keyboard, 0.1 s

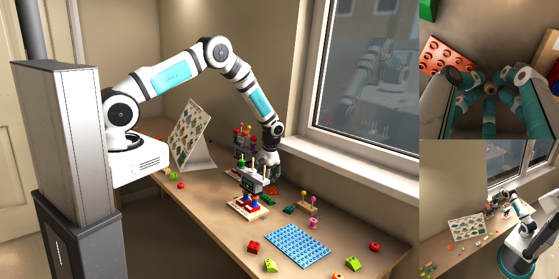R 252 593 1094, -4 100 8, 10 -7 99, 28, tips 0 -22 146, 21 -7 146, 13 18 146, -13 18 146, -21 -7 146. Base. Camera 619, 0 35 94, 100 -1 0

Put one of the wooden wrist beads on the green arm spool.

> f3 w1
